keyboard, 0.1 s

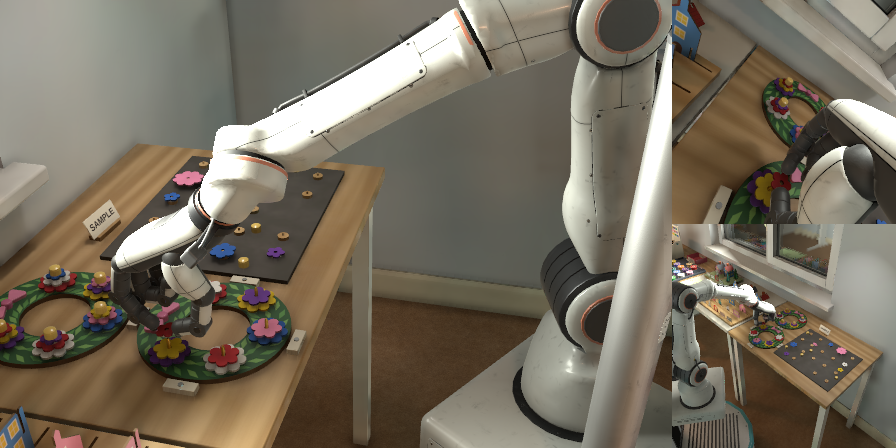R -234 637 791, 0 100 0, -94 0 35, 9, tips 24 44 155, 25 86 157, 9 62 98, -14 58 87, -30 57 79. Base. Camera 683, -1 52 86, 100 2 0

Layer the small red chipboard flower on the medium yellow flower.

> f1 x4
